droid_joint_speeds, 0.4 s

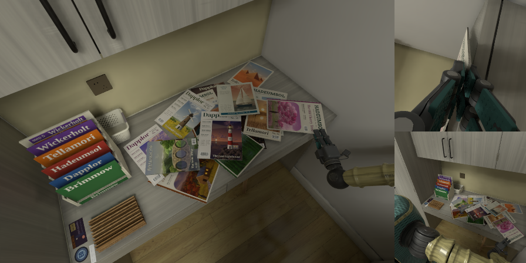R joints 41 79 80 103 129 -76 54, 597 -660 15, 90 -43 0, 0 1 -100, 3. Torso joints 722. Base. Camera 340 66 909, 52 -20 -83, -46 -89 -7

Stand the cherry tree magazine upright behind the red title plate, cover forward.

[0.10, 0.17, 0.00, 0.21, 0.04, 0.04, -0.12, 1.00, 0.000, 0.000, 0.000, 0.000]
